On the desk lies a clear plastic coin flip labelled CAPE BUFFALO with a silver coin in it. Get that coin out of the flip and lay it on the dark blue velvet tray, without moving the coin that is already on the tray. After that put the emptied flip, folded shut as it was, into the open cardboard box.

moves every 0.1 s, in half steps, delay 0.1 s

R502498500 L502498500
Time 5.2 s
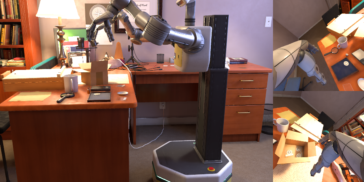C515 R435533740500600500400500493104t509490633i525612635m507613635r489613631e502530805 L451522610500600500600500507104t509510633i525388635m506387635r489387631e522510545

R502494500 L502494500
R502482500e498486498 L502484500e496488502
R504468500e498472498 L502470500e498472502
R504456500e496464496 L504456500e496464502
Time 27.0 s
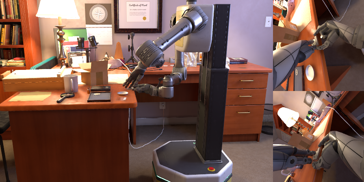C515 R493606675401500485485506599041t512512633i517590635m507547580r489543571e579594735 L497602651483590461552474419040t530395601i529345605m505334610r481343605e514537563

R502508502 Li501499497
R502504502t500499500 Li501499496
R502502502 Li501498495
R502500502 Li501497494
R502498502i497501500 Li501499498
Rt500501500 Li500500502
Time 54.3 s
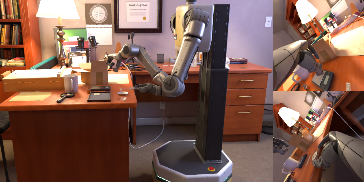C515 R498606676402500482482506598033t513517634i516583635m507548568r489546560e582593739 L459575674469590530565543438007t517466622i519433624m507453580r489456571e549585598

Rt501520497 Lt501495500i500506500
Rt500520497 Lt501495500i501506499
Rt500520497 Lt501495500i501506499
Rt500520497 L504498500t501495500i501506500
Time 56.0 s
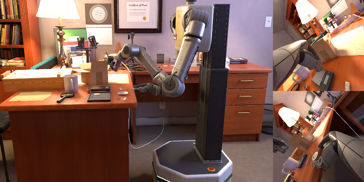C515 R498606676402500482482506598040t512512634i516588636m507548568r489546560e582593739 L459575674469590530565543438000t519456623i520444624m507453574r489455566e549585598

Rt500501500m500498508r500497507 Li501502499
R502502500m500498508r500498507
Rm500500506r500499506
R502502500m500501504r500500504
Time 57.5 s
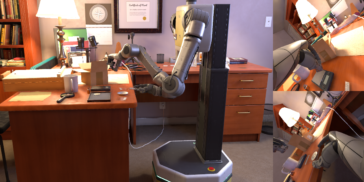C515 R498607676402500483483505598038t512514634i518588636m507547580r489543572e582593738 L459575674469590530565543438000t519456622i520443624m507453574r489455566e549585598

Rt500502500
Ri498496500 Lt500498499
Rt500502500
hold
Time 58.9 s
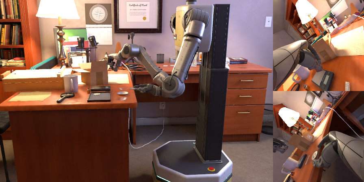C515 R498606676401500483483505598033t513517634i517585635m507547575r489543567e582593738 L459575674469590530565543438000t519456622i520443624m507453574r489455566e549585598

R506500500500512500500t500502500m500500499
R504498500t499501500i500499500m500500501r500501501 Lt500499499
Rt499501500m500500503r500500502
Rt499501500m500500503r500500503
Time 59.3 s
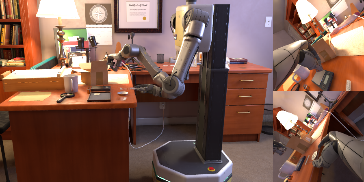C515 R499607676400500490490505599034t513516634i517586636m507547573r489544565e583593733 L459575674469590530565543438000t518457622i520443624m507453574r489455566e549585598

Rt499501500m500500503
Rt500501500i500499500m500500501 Lt500498499
Ri500499500m500500499r500500499
Rt500499500i500501500
hold
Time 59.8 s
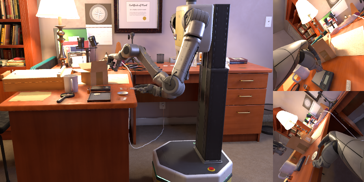C515 R499607676400500490490505599035t513516634i517586636m507547576r489544568e583593733 L459575674469590530565543438000t518457622i520444624m507453574r489455566e549585598

Rt500499500i500501500
Rt500499500i500502500
Rt500498500i500503500
Ri500502500m500500502r500500502
Rm500500504r500499503
R502500500t500499500r500499503
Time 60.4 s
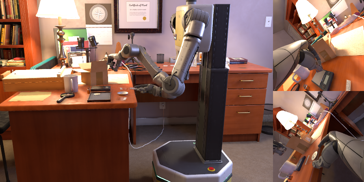C515 R499607676400500490490505599038t512513634i516589636m507547576r489544567e583593733 L459575674469590530565543438000t518457622i520444624m507453574r489455566e549585598

R502502500r500500502
Rm500500501
R500500502m500500501r500500501 Lt500498500
hold
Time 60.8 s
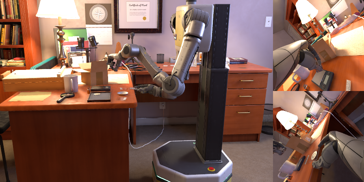C515 R499607676400500490490505599039t512513634i516589636m507547580r489544571e583593733 L459575674469590530565543438000t518457622i520444624m507453574r489455566e549585598

hold
Ri500499500
Rt501503500i500495500
Lt500497499
Ri500495500
R502498500i500495500
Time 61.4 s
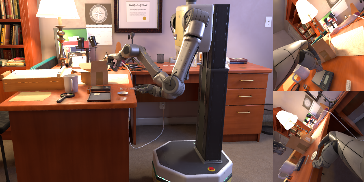C515 R499607676400500490490505599036t513514634i516586636m507547580r489543571e583593733 L459575674469590530565543438000t518457622i520444624m507453574r489455566e549585598

Ri500497500
Rt500508499i501492499m500500498r500500498
R502498502t501515498i502486497m500500496r500500497
Rt501517498i502484497r500500497
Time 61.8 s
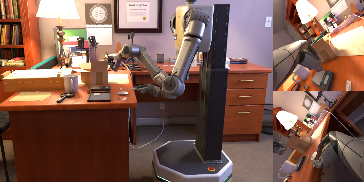C515 R499607676400500490490505599034t513514634i516583636m507547580r489543571e583593733 L459575674469590530565543438000t519456622i520443624m507453574r489455566e549585598

Rt501518498i501482497m500500497r500500497
Rt501518497m500500497r500500497
Rt501518497i501483497m500500497r500500497
Rt501518497m500500497r500501497 Lt500498499
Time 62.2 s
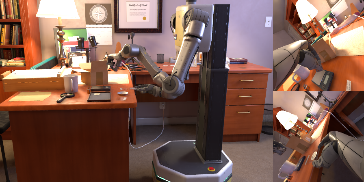C515 R499607676400500490490506599033t513516634i516582635m507547575r489543566e583593733 L459575674469590530565543438000t519456622i520443624m507453574r489455566e549585598

Rt501518498m500500497r500501497
Rt501518498m500500497r500501497
Rt501518498i502482497m500500497r500501497 L500494502
Rt501519497m500500497 L498474500
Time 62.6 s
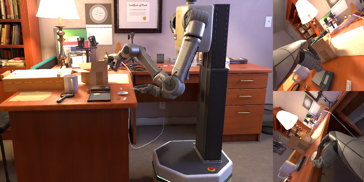C515 R499607676400500490490505599033t513516634i516582635m507547571r489545562e583593733 L459575674469590530565543438000t519456622i520444624m507453574r489455566e549585598

Rt501519497i502481496m500501498r500501499 L496450500498502498500
R500490500498500506500t501519497m500501498r500502499 L496436498492512496500e432466486
R500480500498500512500t501519497 L498434494486520492500
R500468496498500516500t501519497 L500446492482524490500
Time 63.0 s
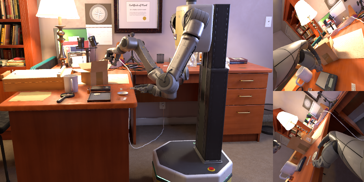C515 R499605676401497490490506599033t513516634i517582635m507548568r489546560e583593733 L458564674473592528563539432000t519456622i520444624m507453574r489455566e541581596

R498456492498498516500t501519497 L502456492482526490500
R494438480500494510500t501519497e482500500 L502460492482526490500
R490426468500490504500t501519497e480500496 L502460494482526488500
R482428456500486502500t501519497e478500488 L502462494482526488500
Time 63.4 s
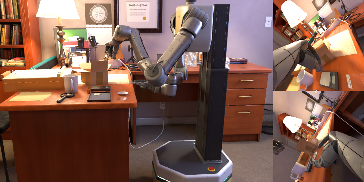C515 R498594672401489487487505599033t513516634i517582635m507548567r489547560e581593733 L459555671484597519551524417000t519456622i520444624m507453574r489455566e524568589

R472436448500482500500t501519497e470500482 L502462494482526488500
R460456440500478500500t501519497e452498482 L502462494482526490500
R450476434500476500500t501519497e424496486 L502462494484526490500
R444492428500474498500t501519497e404492488 L502468494486522490500
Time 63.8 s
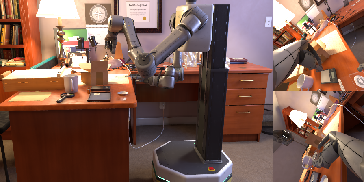C515 R491583660404489474473506596033t513516634i517582635m507548567r489547560e574593729 L459548669495600507534509406000t519456622i520444624m507453574r489455566e511554587

R440502426502472498500t501519497e390486492 L502474496488516492500
R438504428502472498500t501520497e396480490 L502484498492510496500
R440506430500472498500t501520497e396472488
R448506438500474496500t501519497e406470490 L504498502
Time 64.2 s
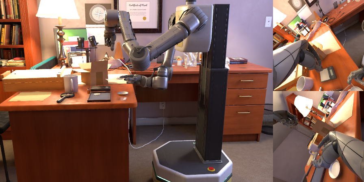C515 R477583643411490456455506589033t513516634i517582635m507548567r489547560e553590726 L459543668500600500524500403000t519456622i520444624m507453574r489455566e504545587

R458504452502480496500t501519497e416470492
R478502476t501519497e448480496
R492500494500496498500t501520497
Rt501520497
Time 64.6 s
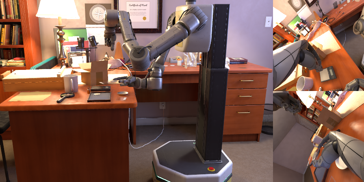C515 R470584633416491446446506584033t513516634i517582635m507548567r489547560e536585723 L460543668500600500524500403000t519456622i520444624m507453574r489455566e504545587

Rt501519497
Rt501519497
R502502502502500500500t501519497
R500514502504500494500t501520497
